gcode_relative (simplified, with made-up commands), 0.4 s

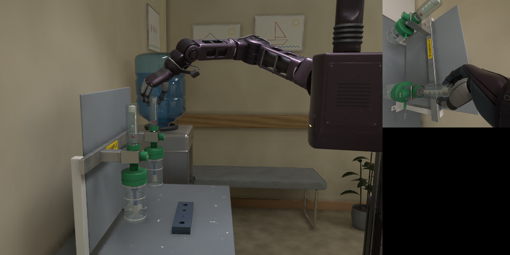R 601 -136 425, 31 -26 -91, 65 76 0, 26, tips 12 20 105, 17 59 105, 3 58 105, -10 53 102, -24 55 92. Base. Camera 201 869 519, 26 -95 -16, -97 -26 0

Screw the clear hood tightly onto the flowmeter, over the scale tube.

G91 G1 X0.8 Y0.7 Z0.0 A-0.2 B0.3 C-28.4 S11.5
